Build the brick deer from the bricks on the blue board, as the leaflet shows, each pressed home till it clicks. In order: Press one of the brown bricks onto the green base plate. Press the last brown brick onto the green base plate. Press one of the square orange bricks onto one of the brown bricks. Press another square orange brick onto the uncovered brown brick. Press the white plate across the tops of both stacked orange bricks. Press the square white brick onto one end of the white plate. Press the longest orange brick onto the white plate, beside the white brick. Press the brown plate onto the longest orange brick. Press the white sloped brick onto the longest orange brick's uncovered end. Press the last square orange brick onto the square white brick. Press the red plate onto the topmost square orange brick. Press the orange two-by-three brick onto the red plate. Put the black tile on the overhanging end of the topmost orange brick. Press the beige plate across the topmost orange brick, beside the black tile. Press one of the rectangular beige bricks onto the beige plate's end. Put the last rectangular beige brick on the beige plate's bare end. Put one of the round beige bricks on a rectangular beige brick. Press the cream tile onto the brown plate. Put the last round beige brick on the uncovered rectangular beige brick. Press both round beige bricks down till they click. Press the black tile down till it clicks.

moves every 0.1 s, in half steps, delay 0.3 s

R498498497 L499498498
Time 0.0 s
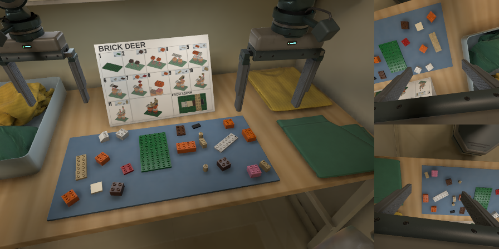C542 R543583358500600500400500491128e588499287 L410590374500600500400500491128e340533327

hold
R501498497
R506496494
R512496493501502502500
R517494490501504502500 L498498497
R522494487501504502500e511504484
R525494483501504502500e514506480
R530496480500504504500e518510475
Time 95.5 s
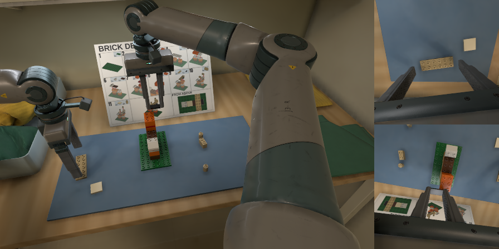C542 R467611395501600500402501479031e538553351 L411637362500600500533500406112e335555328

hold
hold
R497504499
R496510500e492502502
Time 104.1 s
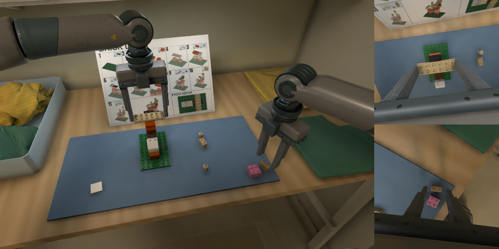C542 R556635360500600500552500415047e608565293 L465615388500600500598500520095e393543342

L498504497
L498500497
hold
hold
hold
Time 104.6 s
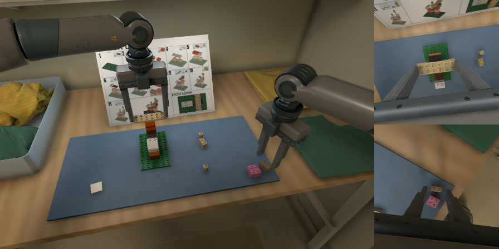C542 R556635360500600500552500415047e608565293 L465615388500600500598500520095e393544342

R499522498
R497544499
R499546498
R499530498
hold
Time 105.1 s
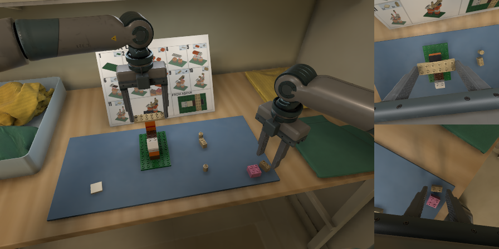C542 R556636360500600500552501414047e608565293 L465615388500600500598500520095e393543342

R499502498500500500460 L498498497500500500513
R497498499500500500460
R497498499500500500467
L499498498
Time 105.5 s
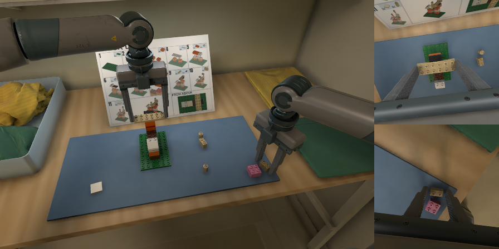C542 R556643360500600500552500415047e607567293 L465615388500600500598500520095e393543342

R496492498 L499492498
R490464499 L498464497
R479434503500502500500e492478519 L493432492500498500500
R453410514500506500500 L470420465
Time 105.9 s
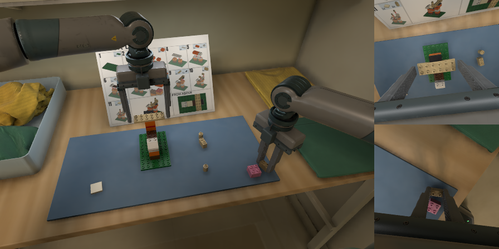C542 R555643360500600500552500414031e607567293 L465616388500600500598500520108e393543342

R424404525499510498500 L444428433500496500500
R399408534499514498500 L423454406500494500500e395450481
R386414540499516498500 L412478396500492500460e384466478
R383426542500516500500 L408502389498492501460e385480475
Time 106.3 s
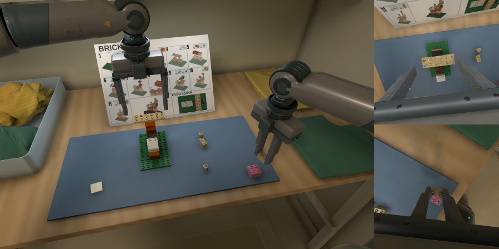C542 R551632362499600501550501413031e606564295 L463605384500600500598500520108e391538341

R380436544500516500500 L410520388497492499460
R375446544501516502500 L415540392497492499480
R369452546500518500500e403474600 L419560399497492499500
R366460545500518500500e399470593 L429584412498492501500
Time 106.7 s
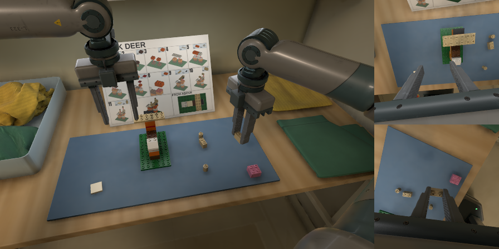C542 R531618369500600500542500409031e596560312 L448602367500600501597500525068e371531337

R367466547500518500500 L439602425497492502500
R367474547503516501500 L455612441497492499500
R367480547503516501500 L467612457497494499500
R369486546503514501500 L477600469498496501500
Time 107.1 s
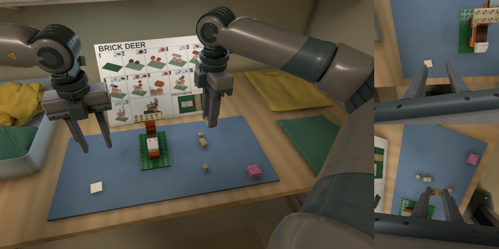C542 R509610377500600499532499405031e580556329 L435613351500600501596499530047e354533333

R378494542501512502500 L486580480500496500500
R406510533501510502500 L494548490500498500500
R438522521
R468520510
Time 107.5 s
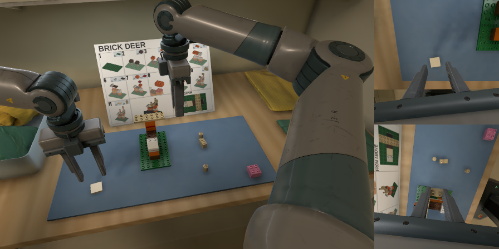C542 R483607387500600499522499402031e555552344 L429634343500600500594500533047e348546333

L501498497
hold
hold
hold
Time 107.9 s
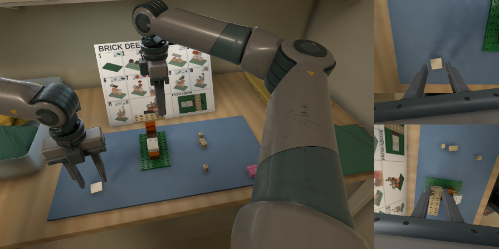C542 R475610390500600500519500402031e548554348 L429637343500600500594500534047e348548334

R501504502
R504508502
R505508497
R503504489e503496498
R500500496e498496501 Le503498501
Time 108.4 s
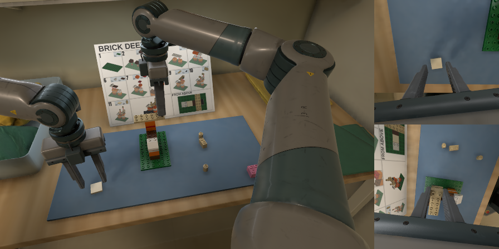C542 R475611390500600500519500402031e548555348 L429637343500600500594500533047e348548334

R496500505 L499498498
R497500499
R499500491
R497500495
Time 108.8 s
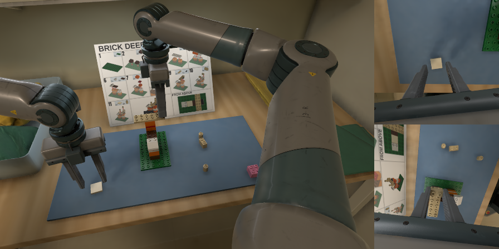C542 R475612390500600500519500402031e549554347 L429637343500600500594500533047e348548333

R498500504
R497498499
R498498492
R498498492
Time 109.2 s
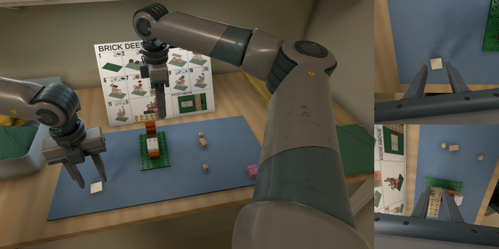C542 R475612390500600500519500402031e549554347 L429637343500600500594500533047e348548334

R497500499
R498500501
R500502500
hold
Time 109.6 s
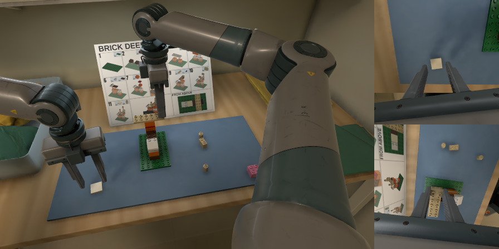C542 R475612389500600500519500402031e549554348 L429637343500600500594500533047e348548334

hold
hold
R499504498
R499508498
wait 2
R497500499
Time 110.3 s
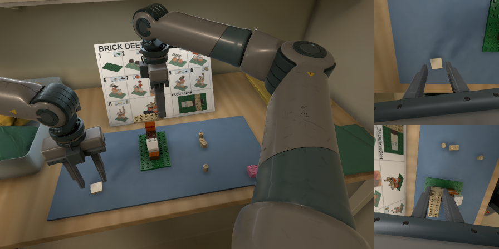C542 R475612390500600500519500402031e548555348 L429637343500600500594500533047e348548334

R497498499
hold
R499498498
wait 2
R499498498500500500513
hold
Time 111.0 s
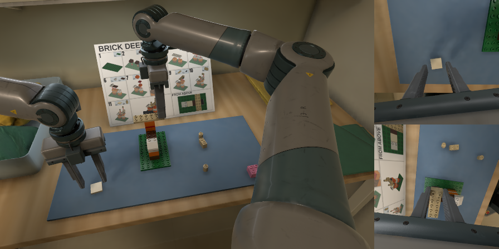C542 R475613390500600500519500402031e548555348 L429637343500600500594500533047e348548334

hold
hold
R501476497
R501438497501502502500
R523414496501518502500
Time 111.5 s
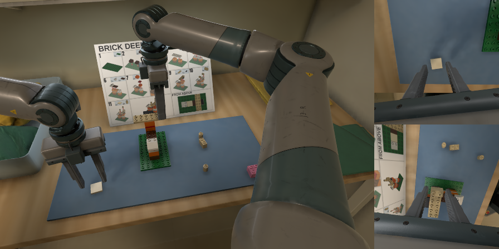C542 R475613390500600500519500402044e548555348 L429637343500600500594500533047e348548334

R561420489500544500500e542458477
R597452484500564500500e573472463
R613490482499576498500
R608526482499578498488
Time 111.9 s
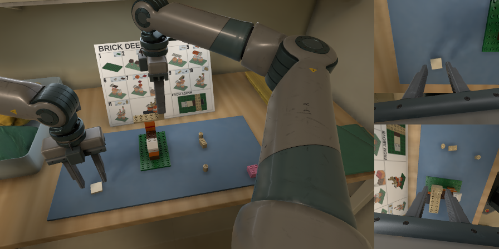C542 R477603389499600500513500401044e551549346 L429637343500600500594500533047e348548334

R592552487499580498500
R574574488500580500500
R558588491500580500500
R543600490500578500500
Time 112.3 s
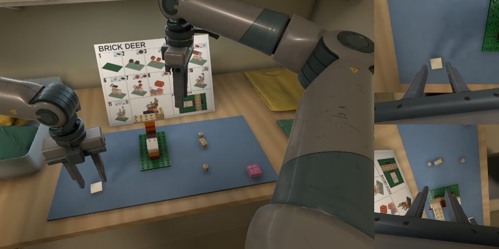C542 R493601387500600500475500403043e563548340 L429637343500600500594500533047e348548333

R533610492499578498500e522554487
R524610493500570500500e515548491
R516600495500560500500
R510572497500540500500
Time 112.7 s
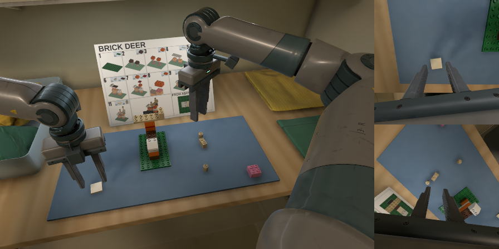C542 R505615386500600500432500426032e573556335 L429637343500600500594500533047e348548333

R503538498500522500500
hold
hold
R498498497
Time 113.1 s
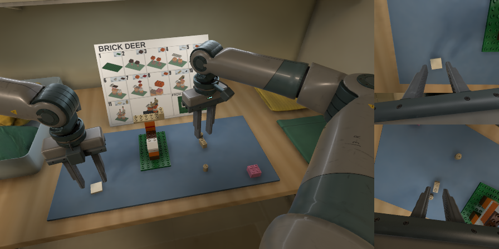C542 R508633385500600500410500456032e575564333 L429637343500600500594500533047e348548333

hold
R498512497
R497534499
R497546499
R499536498
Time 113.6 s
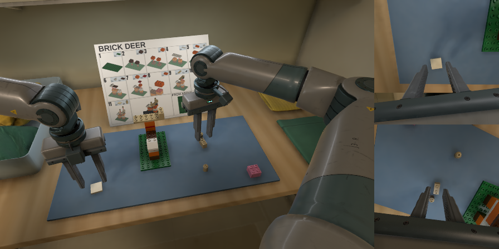C542 R509635385500600500408500460032e576565333 L429637343500600500594500533047e348548333

R499520498
hold
R498500497
hold
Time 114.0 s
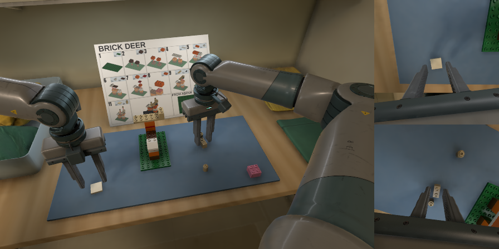C542 R509642385500600500408500460032e575569333 L429637343500600500594500533047e348548333

R499498498500500500468
hold
hold
hold
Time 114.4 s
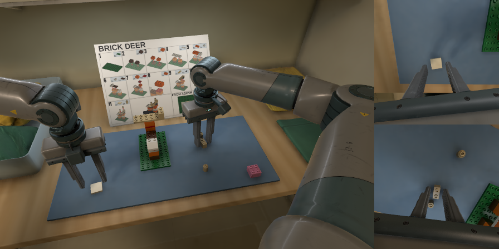C542 R509643385500600500408500460032e575569333 L429637343500600500594500533047e348548333

R498478497
R498446497
R492408498500502500500
R483382499500506500500e487444513
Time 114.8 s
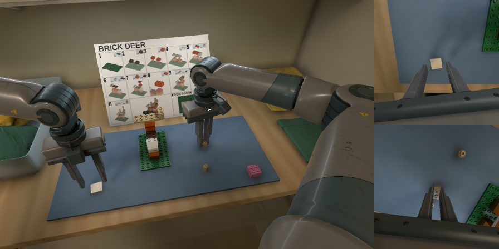C542 R509643385500600500408500460015e575569333 L429637343500600500594500533047e348548333

R467370499500508500500e473436521 Le501500502
R451368499500510500500e460432526
R429378498499512498500
R408392499499512498500
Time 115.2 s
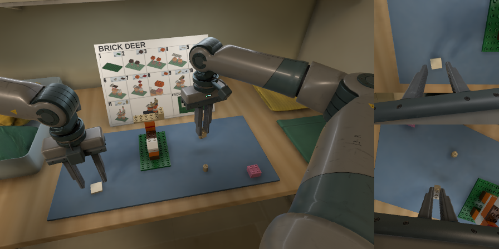C542 R507627385500600500408500462015e575563333 L429637343500600500594500533047e348548333

R390412498500512500500
R375436498500512500500
R366460498500512500500
R360478500500512500500e386482547
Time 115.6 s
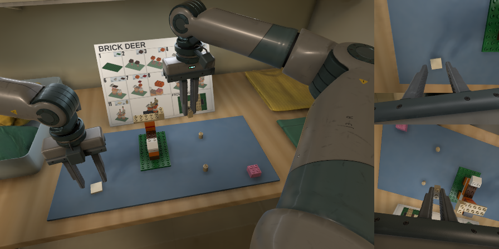C542 R494607386500600500405500468015e567552338 L429637343500600500594500533047e348549333

R365502499500512500500e387492542
R373522499501510502500e395504535
R401542498503508501500
R441552498
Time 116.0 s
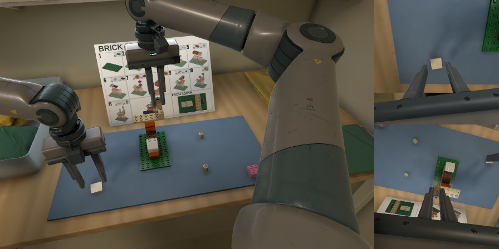C542 R471600386500600499403500475015e548547347 L429637343500600500594500533047e348548333

R475548497501502502500
hold
R499512498
hold
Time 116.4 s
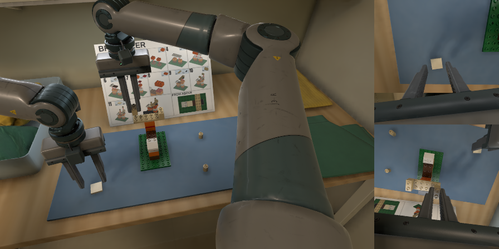C542 R455607386501600500402501480015e533548352 L429637343500600500594500533047e348548334

R499498498
hold
R501500497
R500506493
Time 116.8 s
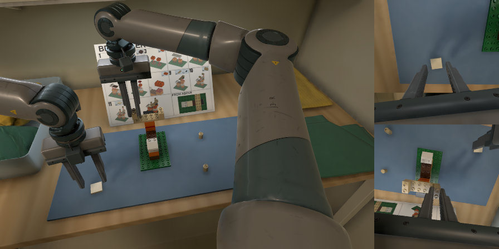C542 R455610386500600500402500480015e533551352 L429637343500600500594500533047e348548333

R500508496
R498506504
R499502505
R501500495
R504498491
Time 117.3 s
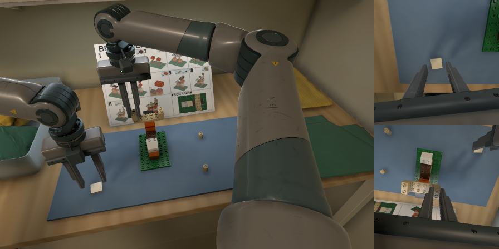C542 R455611385500600500402500480015e533551352 L429637343500600500594500533047e348548333

R503498501
R503500505501502502500
R502500496
R503500493
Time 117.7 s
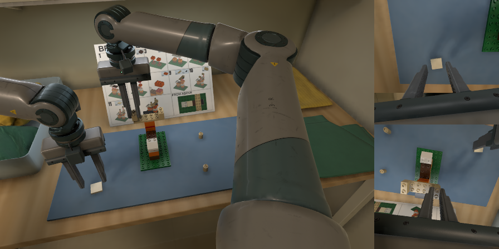C542 R455612385500600500402500480015e533552352 L429637343500600500594500533047e348548333

R503500501
R501498506
R501498502
R501500495
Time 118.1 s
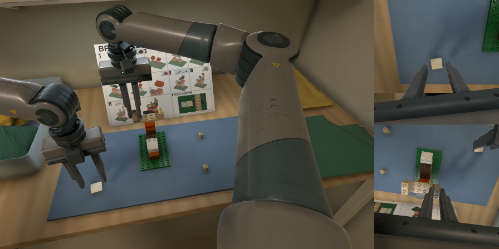C542 R455612385499600500402499480015e534552352 L429637343500600500594500533047e348548333

R500502493
R500502496
hold
hold
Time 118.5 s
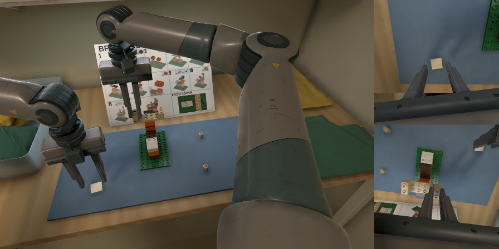C542 R455612386499600500402499481015e534552352 L429637343500600500594500533047e348548333

R501504497
R499508498
hold
hold
R501500497
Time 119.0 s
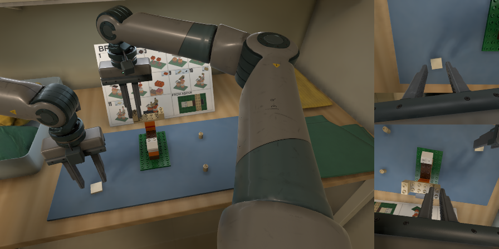C542 R455612386499600501402499480015e534552352 L429637343500600500594500533047e348548334

R501498497
hold
hold
R501498497499500498513
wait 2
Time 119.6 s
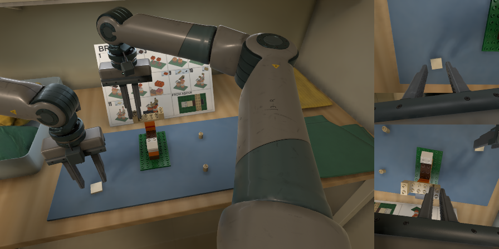C542 R455613386499600500402499480015e533553352 L429637343500600500594500533047e348548333

hold
R502478499
R506444499
R533428504e520460490
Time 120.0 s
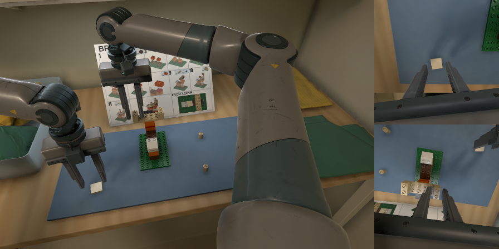C542 R455613386500600500402500481028e533552352 L429637343500600500594500533047e348548333

R578438509500502500500e560470480
R620466517500504500500e590488472
R642492520500506500500e603506466
R646516522500508500504e605516461
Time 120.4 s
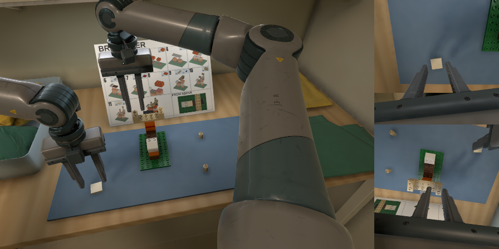C542 R458604386500600500402500480028e534549351 L429637343500600500594500533047e348548333

R641534521500508500500
R630558518500508500500
R615582517499506498500
R594602514499506498500
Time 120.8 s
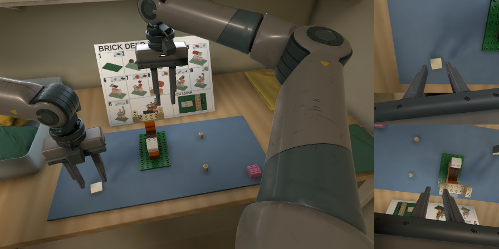C542 R482604390499600500401500484032e551548346 L429637343500600500594500533047e348548334

R572616511501506497500
R548612506502506499500
R529596501e514542492
R516566500e505526497
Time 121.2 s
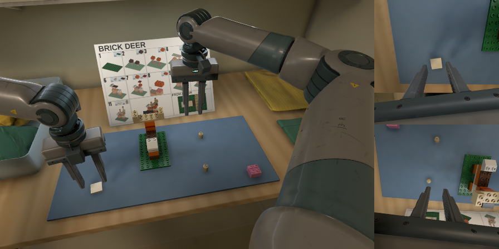C542 R503621394500600499401500489032e567558338 L429637343500600500594500533047e348548333

R506534499e498514501
hold
hold
hold
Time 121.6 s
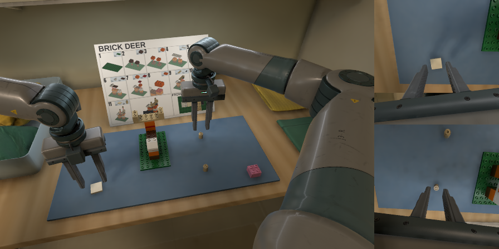C542 R507634395500600500400500490032e570564337 L429637343500600500594500533047e348548333

hold
R498522497
R498544497
R500546496
R499528498
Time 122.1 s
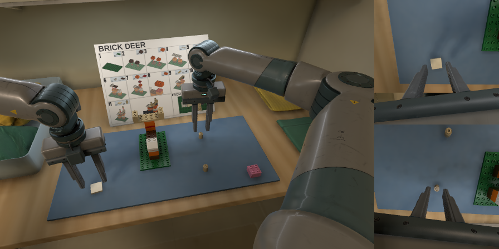C542 R507635395500600500400500490032e570565337 L429637343500600500594500533047e348548334

R499510498
R498502497500500500468
hold
R499498498
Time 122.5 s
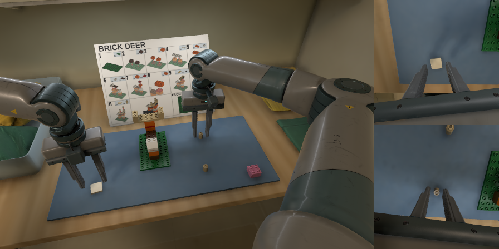C542 R507642395500600500400500490032e570568337 L429637343500600500594500533047e348548334

hold
hold
hold
R499492498
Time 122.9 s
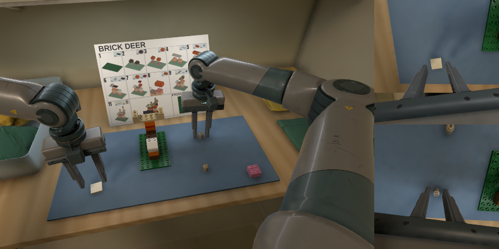C542 R507643394500600500400500490028e570568337 L429637343500600500594500533047e348548334

R496462498
R493426497
R481390495500498500500
R466372490500494500500e477438516 Le500500500
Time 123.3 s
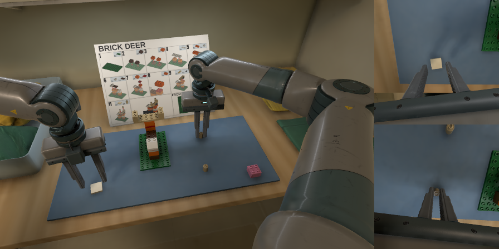C542 R507642395500600500400500490015e570568337 L429637343500600500594500533047e348548334

R448366487499492498500e464432522
R434370483499492498500e453432526
R419380481499492498500
R403396479500492500500
